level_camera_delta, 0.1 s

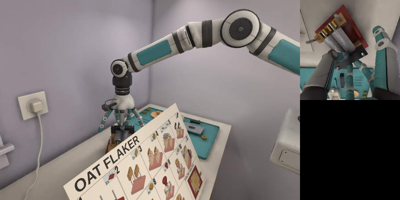R -103 369 638, 0 100 -3, -9 3 100, 21, tips 0 -19 147, 90 -29 145, 11 15 146, -11 15 146, -89 -29 145. Base. Camera 1259, 1 36 93, 100 -4 0

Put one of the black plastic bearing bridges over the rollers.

R501504500500500500485t500511495i500500500m499491497r501492497l500500500 B500500500
